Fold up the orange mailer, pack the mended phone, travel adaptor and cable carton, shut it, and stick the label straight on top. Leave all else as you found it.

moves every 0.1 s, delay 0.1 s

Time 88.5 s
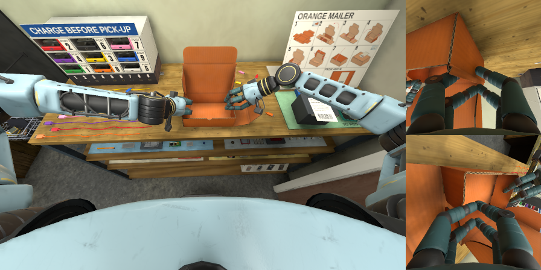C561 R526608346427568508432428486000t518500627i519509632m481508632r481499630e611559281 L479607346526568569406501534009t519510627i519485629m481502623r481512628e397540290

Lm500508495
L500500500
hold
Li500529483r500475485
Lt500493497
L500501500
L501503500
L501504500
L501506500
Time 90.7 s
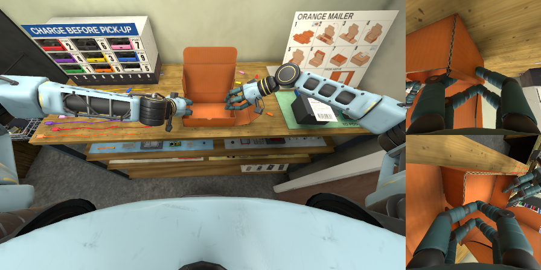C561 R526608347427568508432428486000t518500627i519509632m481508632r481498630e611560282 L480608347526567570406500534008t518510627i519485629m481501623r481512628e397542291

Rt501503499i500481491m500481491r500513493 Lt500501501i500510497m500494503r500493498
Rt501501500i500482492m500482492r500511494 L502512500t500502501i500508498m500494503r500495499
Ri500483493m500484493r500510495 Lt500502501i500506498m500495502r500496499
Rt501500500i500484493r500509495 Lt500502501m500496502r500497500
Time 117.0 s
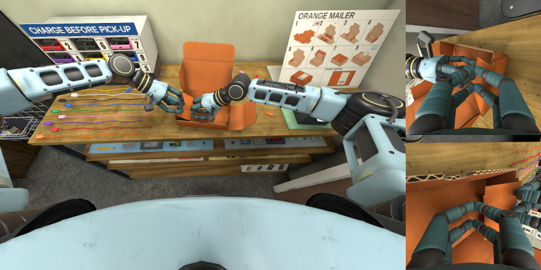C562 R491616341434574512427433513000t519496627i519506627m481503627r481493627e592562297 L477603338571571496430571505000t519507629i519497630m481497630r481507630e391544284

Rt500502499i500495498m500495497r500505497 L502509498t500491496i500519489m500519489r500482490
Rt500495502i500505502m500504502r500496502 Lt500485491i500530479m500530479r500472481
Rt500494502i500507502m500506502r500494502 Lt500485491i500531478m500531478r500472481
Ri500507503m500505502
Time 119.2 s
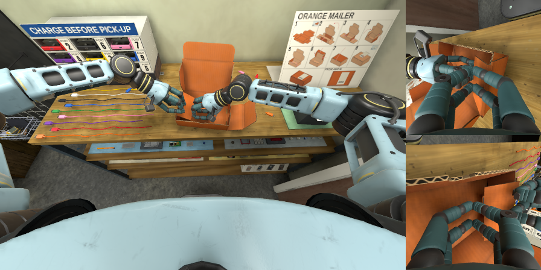C561 R492616342434574512427433514000t519492629i519506626m481505628r481491628e593562297 L478603339570571496429570505000t518504628i519495631m481495631r481504629e391544285

Rt500508496i500496498m500490495r500511495
Rt500517491i500484491m500477487r500524487
Rt500518490i500480488m500475484r500526484
Rt500511494i500486492m500483490r500517490
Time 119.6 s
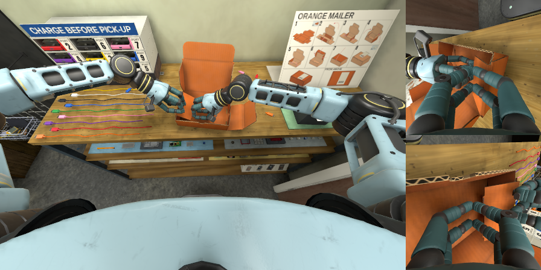C561 R492616342434574512427433514000t519494628i519505626m481504627r481493627e593562297 L478603339570571496429570505000t518504628i519495631m481495631r481504629e391544285

Rt500504498i500495498m500492496r500508496
Rt500498501i500505502m500502501r500498501
Rt500495502i500510503m500507502r500493502
Ri500509504m500506502
Rm500504501r500497501
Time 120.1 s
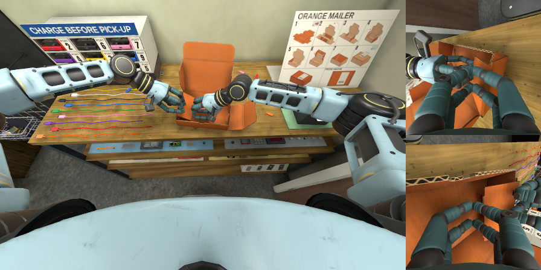C561 R492616342434574512427433514000t519492629i519506626m481506628r481490628e593562297 L478603339570571496429570505000t518504628i519495631m481495631r481504629e391544285

Rt500508497i500495498m500489495r500512495
Rt500516492i500484491m500477487r500524488
Rt500518490i500480488m500475484r500526485
Rt500513492i500484490m500480487r500520488
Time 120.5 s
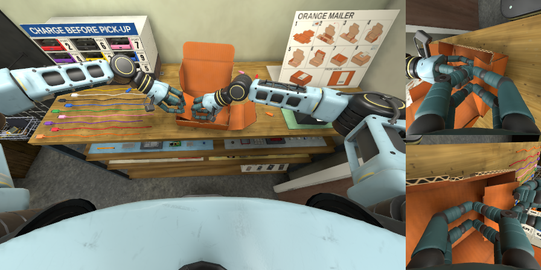C561 R492616342434574512427433514000t519494628i519505626m481504627r481493627e593562297 L478603339570571496429570505000t518504628i519495631m481495631r481504629e391544285

Rt500506497i500493496m500489494r500511494
Rt500499500i500502501m500498499r500501499
Rt500495503i500510504m500506503r500493503
Rt500495502r500494502
hold
Rt500507497i500497499m500491496r500510496
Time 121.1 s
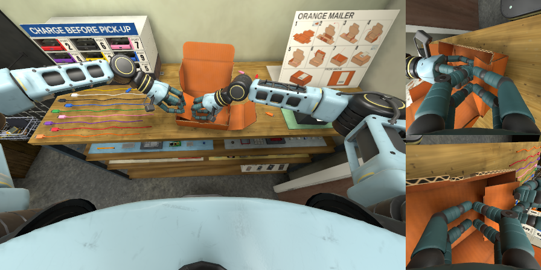C561 R492616342434574512427433514000t519490630i519506626m481507629r481489629e593562297 L478603339570571496429570505000t518504628i519495631m481495631r481504629e391544285

Rt500516492i500485492m500478487r500522488
Rt500518490i500480488m500475483r500526485
Rt500512493i500485491m500482488r500518489
Rt500505497i500494497m500491495r500509495
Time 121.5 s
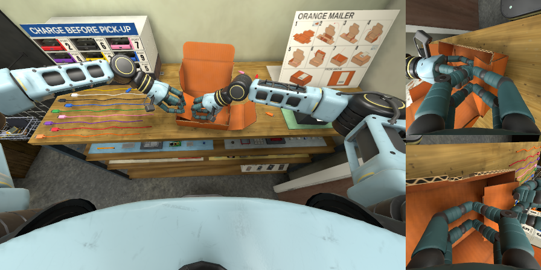C561 R492616342434574512427433514000t519494628i519504625m481503627r481493627e593562297 L478603339570571496429570505000t518504628i519495631m481495631r481504629e391544285

Rt500499501i500504502m500501500r500499500
Rt500495503i500510504m500507503r500493503
Rt500496502m500506502r500494502
Rm500504502r500496502
Rt500507496i500497498m500490495r500510495
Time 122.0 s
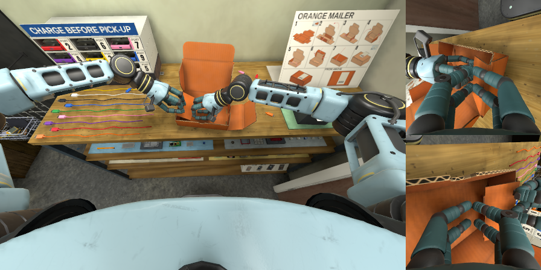C561 R492616342434574512427433514000t519490630i519506626m481509629r481487629e593562297 L478603339570571496429570505000t518504628i519495631m481495631r481504629e391544285

Rt500516492i500485492m500477487r500523488
Rt500518490i500481488m500474483r500526484
Rt500512494i500485492m500482489r500519490
R507501498500503499500t500505497i500494497m500491495r500510495 L502507498
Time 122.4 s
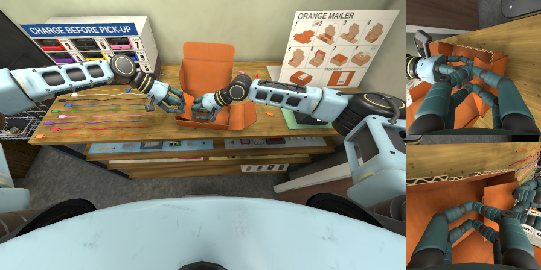C561 R492616342434574512427433514000t519494628i519504625m481503627r481493627e593562297 L478603339570571496429570505000t518504628i519495631m481495631r481504629e391544285

R516502496500507498500t500499501i500504502m500501500r500500501 L503507498
R517506496499510497500t500495503i500510504m500506503r500494503
R512510497499510497500t500495502m500506502r500494502
R505510499499507498500t500499500i500503501m500501500r500498500 L503507498
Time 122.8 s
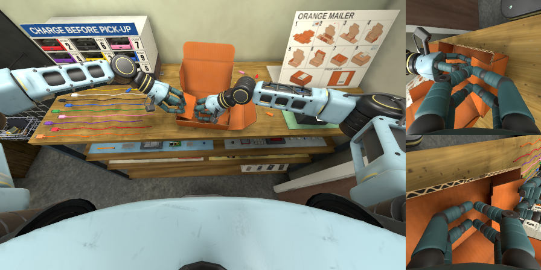C561 R496617341437575517427434520002t519491630i519510628m481507628r481490629e596562295 L478603339570571496429570505000t518504628i519495631m481495631r481504629e391544285

R501506499500504499500t500510495i500487494m500487493r500513493 L505508498
Rt500518490i500475486m500476485r500524486 L506509498
Rt500516491i500476486m500477485r500523486 L506510498
Ri500479488r500522487 L506510498
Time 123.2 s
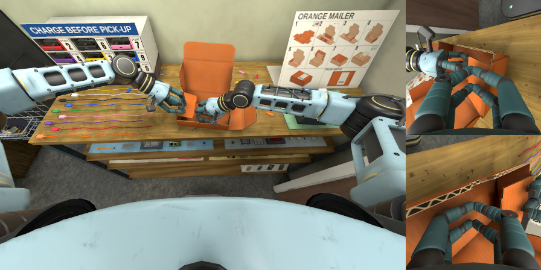C561 R497619341439576520427435523000t519496627i519506626m481503626r481493627e597562295 L479604339570571496429570505000t518504628i519495631m481495631r481504629e392544286

Rm500479487
hold
Rt500514493m500478487r500522487
hold
Rt500510495i500485492m500484490r500517491
Rt500503499i500494498m500493497r500508497
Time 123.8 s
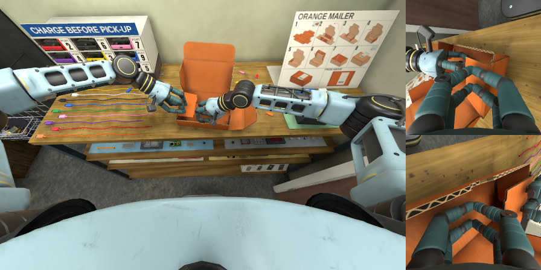C561 R497619341439576520427435523000t519495628i519506627m481503627r481492628e597562295 L479604339570571496429570505000t518504628i519495631m481495631r481504629e392544286

Rt500497502i500504502m500503501r500498501
R502501501t500495502i500507503m500506502r500495502
Ri500506502
Rt500503498i500495498m500494497r500505498
R502501501t500512494i500481490m500481489r500517491
R502501501t500517490i500474484m500474483r500524485
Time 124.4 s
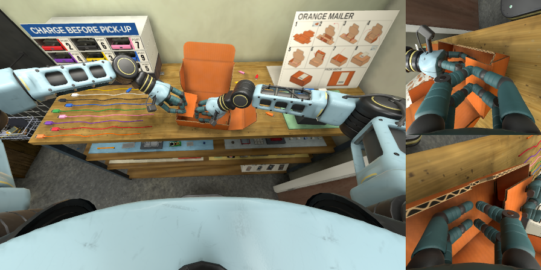C561 R497619341439576520427435523002t519493629i519511629m481507628r481491628e597562295 L479604339570571496429570505000t518504628i519495631m481495631r481504629e392544286

Rt500514492i500478486m500477485r500522486
Ri500479487
hold
Rr500522487
Rt500514493i500478488m500477486r500523487
Rt500513493i500480488m500479486r500521487
Rt500507497i500488494m500487493r500513493
Rt500500499i500498499m500496498r500503498
Rt500494502i500507502m500505502r500494502
R503496500500499498500t500494502i500507502m500506502r500494502
R506487499502498493500t500492502i500509502m500509502r500492502
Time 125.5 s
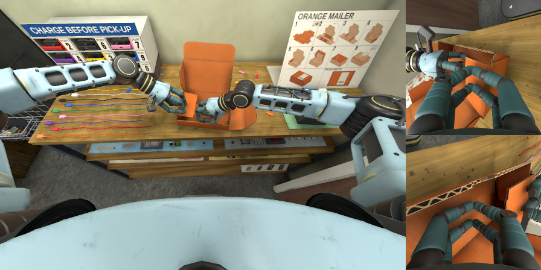C561 R497619341439576520427435523000t519493628i519508628m481505628r481492628e597562295 L479604339570571496429570505000t518504628i519495631m481495631r481504629e392544286

R511477498504497487500t500489502i500509502m500512502r500490502
R516468497505495481500t500490502i500508502m500512502r500491502e498469507
R521463496506494478500t500494501m500508501
R526462496506494476500r500497501
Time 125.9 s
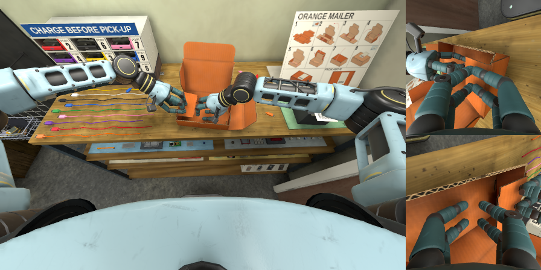C561 R500613341448583521419444519019t519482631i519518630m481517631r481483630e597557296 L479604339570571496429570505000t518504628i519495631m481495631r481504629e392544286

R530465495507494475500i500501500m500501500
R535472496507494475500
R540480498506494478500t500501500i500499500
R544490501503496485500m500499500r500501500
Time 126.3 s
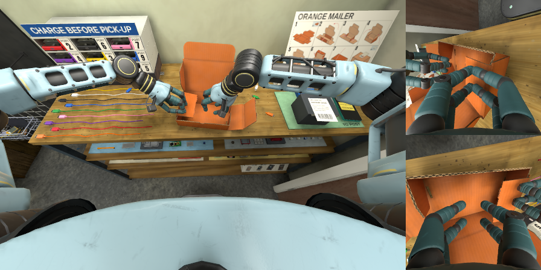C561 R509602339470592526406467509024t519480631i519520631m481520631r481480631e597546297 L479604339570571496429570505000t518504628i519495631m481495631r481504629e392544286

R544499503
R538505505
R529507505e515500487
R517505504
